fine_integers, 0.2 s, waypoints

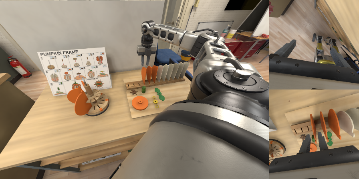R 420 -528 189, 0 1 -100, -57 -82 -1, 24. L 280 250 302, 0 0 -100, 0 -100 0, 110. Base. Head -48 45. Camera 94 -60 503, 47 -52 -71, -74 -67 0
42044,-52763,18874,-29905,9448,-2,2420,28000,24961,30218,-31415,-2,1,11000,0,0,0,-8356,7867

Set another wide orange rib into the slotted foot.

42096,-52704,18533,-29912,9442,-8,2420,27978,24954,30222,-31414,-1,3,11000,-1,-1,-1,-8349,7865
